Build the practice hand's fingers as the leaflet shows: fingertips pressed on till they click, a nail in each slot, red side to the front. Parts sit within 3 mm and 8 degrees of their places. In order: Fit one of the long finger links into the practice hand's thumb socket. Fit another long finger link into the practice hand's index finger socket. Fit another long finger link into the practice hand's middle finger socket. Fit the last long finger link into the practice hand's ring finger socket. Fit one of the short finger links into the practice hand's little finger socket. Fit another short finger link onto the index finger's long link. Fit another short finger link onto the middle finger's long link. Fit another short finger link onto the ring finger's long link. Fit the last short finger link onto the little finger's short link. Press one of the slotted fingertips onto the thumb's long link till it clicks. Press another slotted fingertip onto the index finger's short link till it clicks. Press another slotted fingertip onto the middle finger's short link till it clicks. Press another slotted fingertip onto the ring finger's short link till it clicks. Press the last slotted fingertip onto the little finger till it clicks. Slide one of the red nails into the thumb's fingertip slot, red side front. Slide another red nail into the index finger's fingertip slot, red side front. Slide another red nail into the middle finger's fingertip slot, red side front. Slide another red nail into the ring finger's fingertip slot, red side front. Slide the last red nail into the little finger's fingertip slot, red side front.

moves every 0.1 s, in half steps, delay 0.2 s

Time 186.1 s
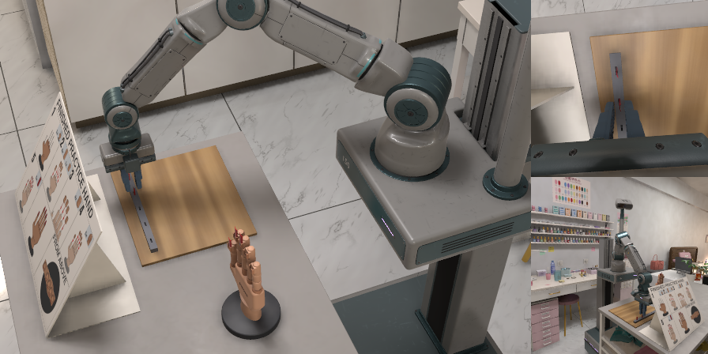C545 R421858597500600500594500535014e486742608

R500502500
hold
hold
R500500500500502500497
hold
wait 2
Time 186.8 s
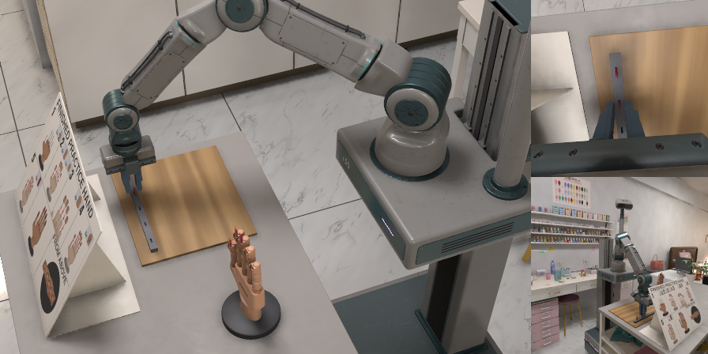C545 R421859597500600500594500534014e486742608

hold
hold
R500500500500500500497
hold
R500500500500500500497
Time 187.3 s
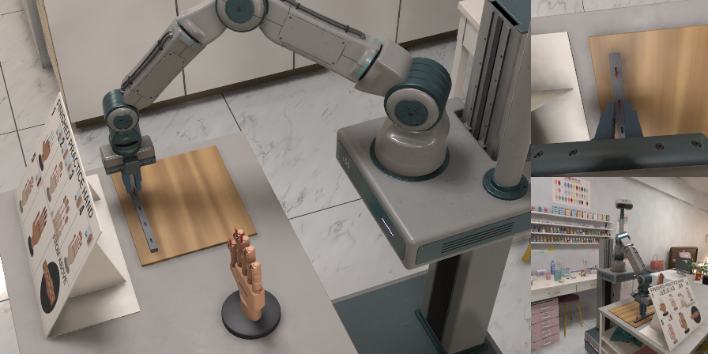C545 R421859597500600500594500534006e486742608

hold
hold
hold
R500492500
R502480499
R505454496
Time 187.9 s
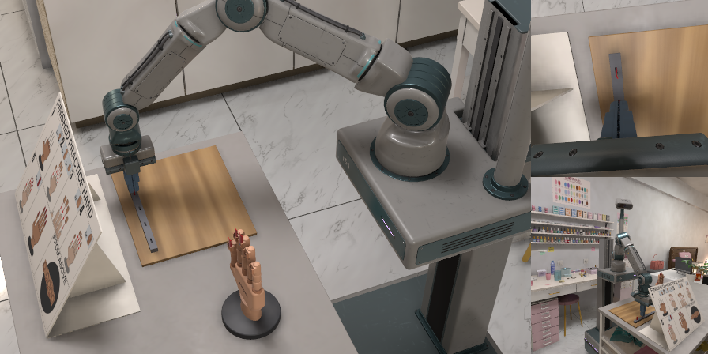C545 R421859597500600500594500534001e486742608

R508426489e525450501
R519406475e536432496
R537402456e543420484
R550408434500498500500e548416470
R561420420
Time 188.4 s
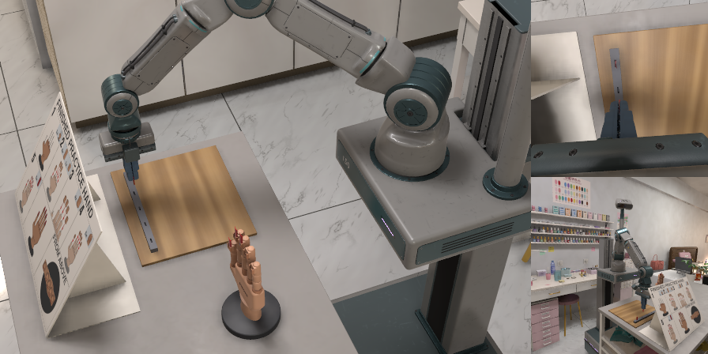C545 R424843593500600500594500534001e493728606

R568430414
R569434412499498498500
R569434412499496498500
R569436412499494498500e553444463
R570436414e554448465
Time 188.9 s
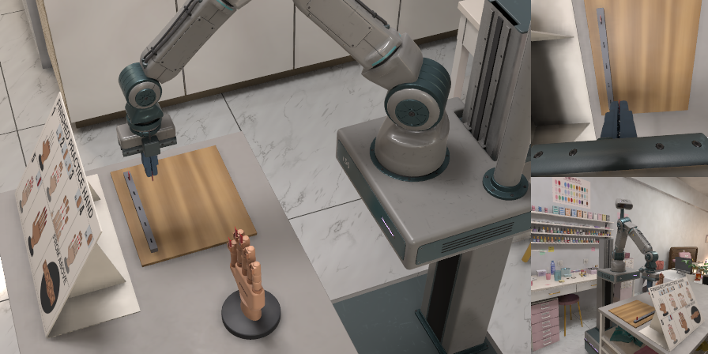C545 R438825575499600500594500535001e504712598

R569434412500496500500e556452464
R569434412500496500500e558456463
R570436411500496500500
R572444410499496498500
R574454405499496498500
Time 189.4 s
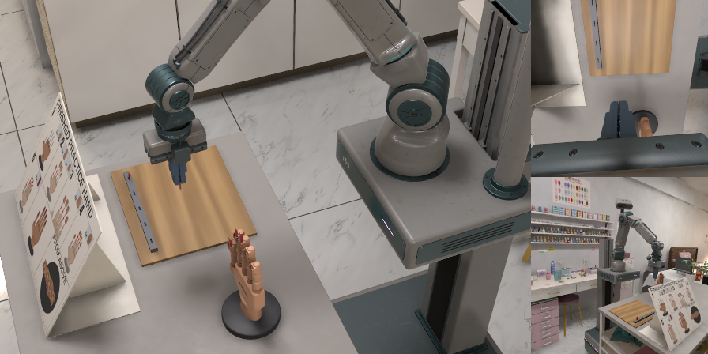C545 R455809553499600500592501538001e518699588

R575470402499496498500
R578484399500496500500e524490466
R576496404500496500500
R569502412499496498500
R555504429
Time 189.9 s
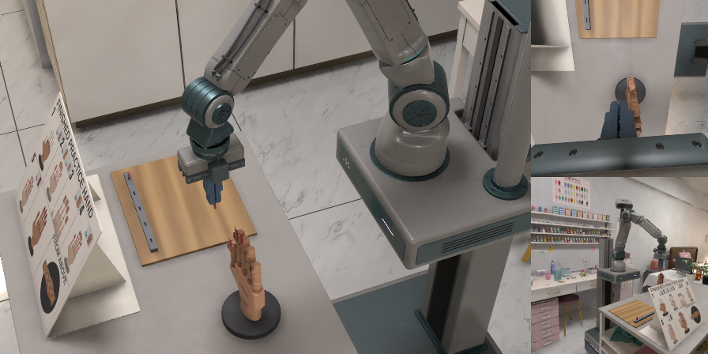C545 R476798526499600500591501542001e530692577

R536504454
R518502478
R508500489
R504500494
hold
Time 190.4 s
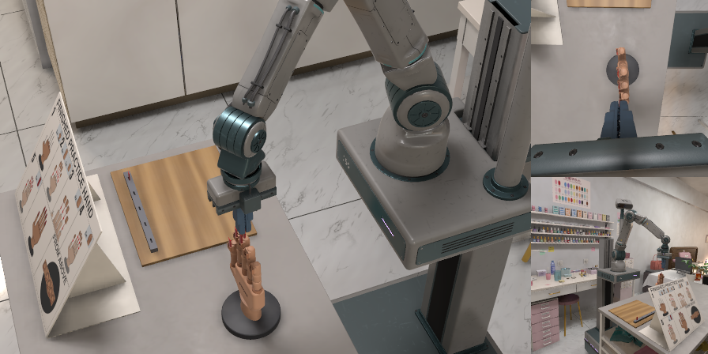C545 R486799513500600500590500543001e531692572

hold
hold
R499512503502498499500
R498524501
R500532500502498499500
R500530500
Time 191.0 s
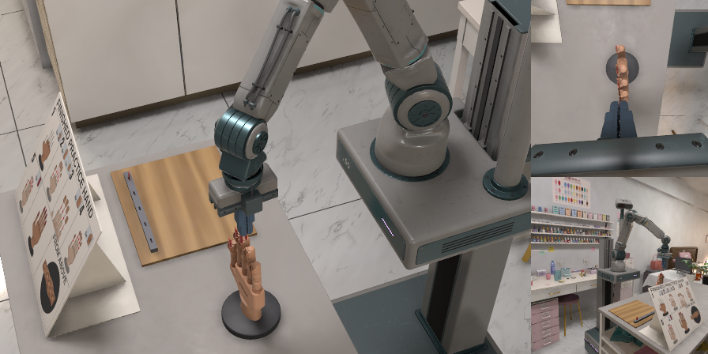C545 R486800512500600500590500544001e530693571

R501524502
R500520500
R500514500
R502512499
R500510500
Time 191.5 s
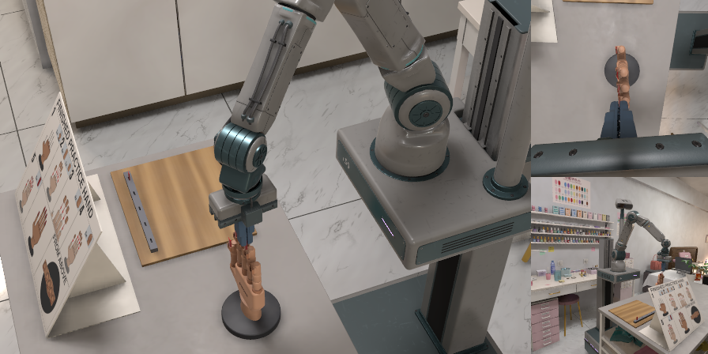C545 R486807512501600501590499544001e526695569

R500510500
R498510501
R501510502
R501508502
hold
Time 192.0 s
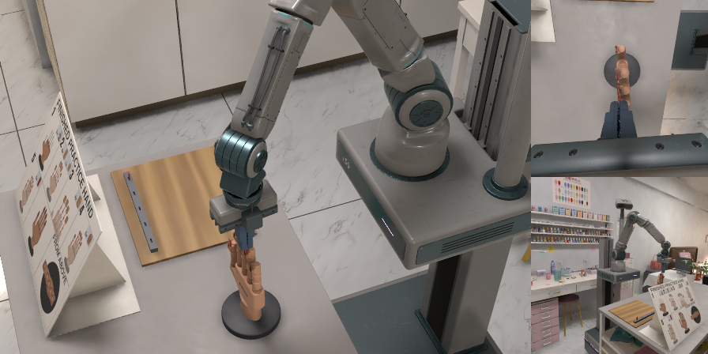C545 R486809512501600501590499544001e525696569

hold
R500500500500500500513
hold
hold
R500500500
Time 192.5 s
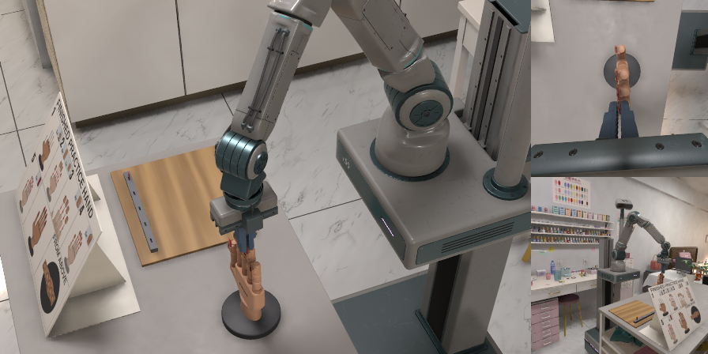C545 R487810512501600501590499544014e524696569

R500498500
R498486501498500501500
R495472504
R483456524
R465452548e520486537
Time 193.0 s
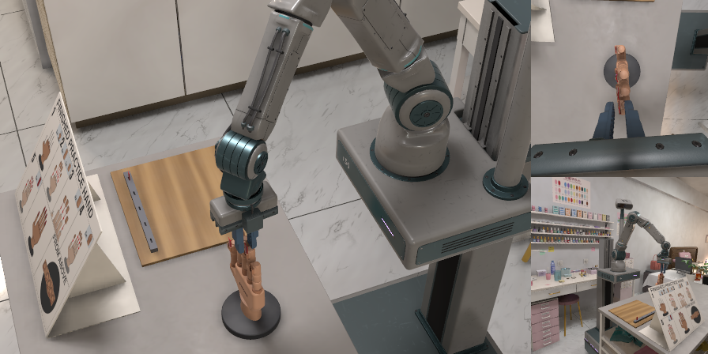C545 R486810512500600501590499544014e525696569

R447468574e508492545
R435496591
R431520593
R432534590500502500500
R434546589
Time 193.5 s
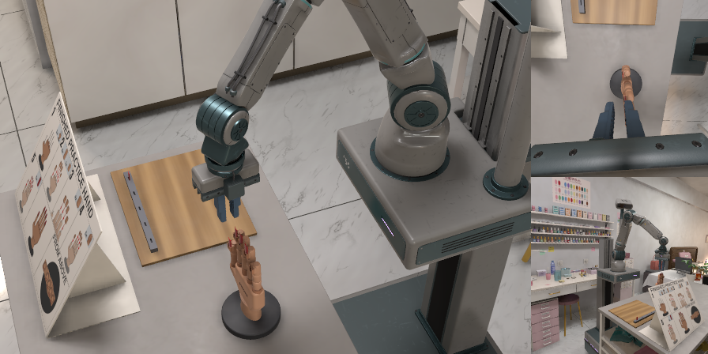C545 R475802528500600500590500544014e527694579

R436552588501504502500e453528536
R437556586501504502500
R437554586500504500500
R437554586500504500500
R438554587501504502500
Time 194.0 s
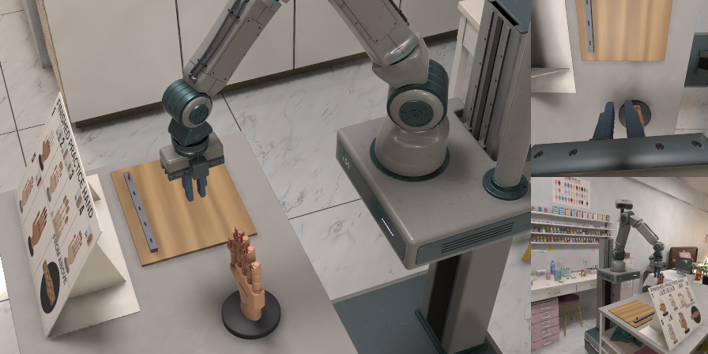C545 R460813548500600500591500542014e518699586

R439556585501504502500e454546542
R439554585501504502500e453550545
R437556586500504500500
R437554586500504500500
R439556585500504500500
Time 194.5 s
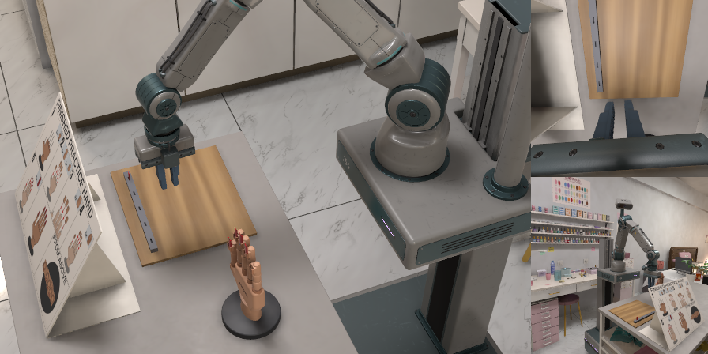C545 R444827570500600500592500539014e505710596

R438554587501504502500
R437554586501504502500e463568544
R437554586501504502500
R440552579
R448546572501502502500
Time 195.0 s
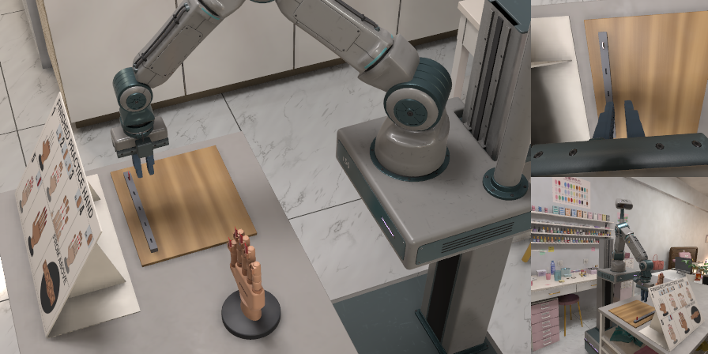C545 R427843594500600500593500536014e493730609

R464532550
R480520532500502500500
R490508516
R495504507
R496502502
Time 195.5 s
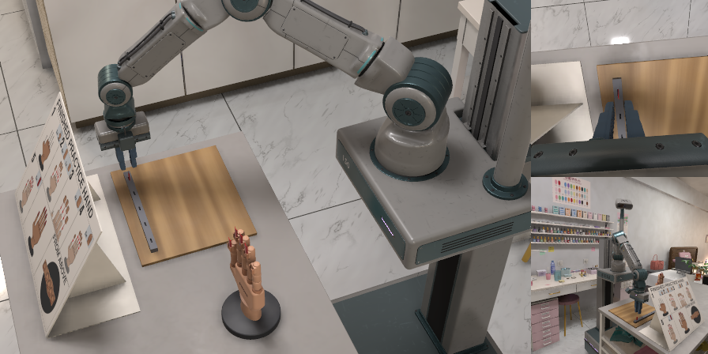C545 R417851608500600500594500534014e488741614

hold
hold
hold
R500506500
R500514500
R501526497
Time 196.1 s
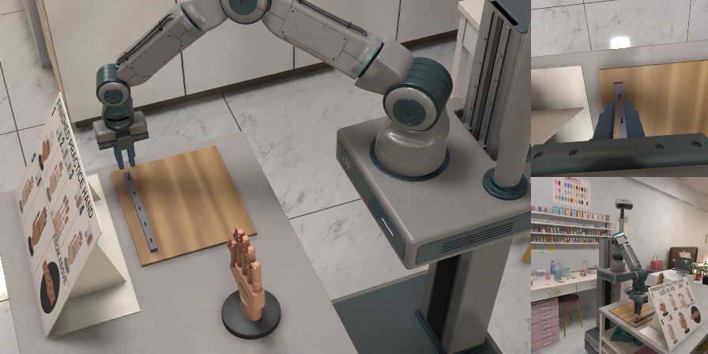C545 R417852609500600500594500534014e488742614

R501530497
R502526499
R500518500
R500510500
hold
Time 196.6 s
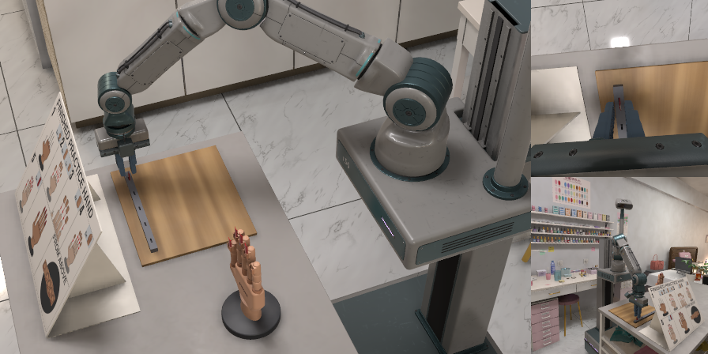C545 R417858608500600500594500534014e486746613

R500502500
hold
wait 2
R500498500500500500497
hold
R500500500500500500497
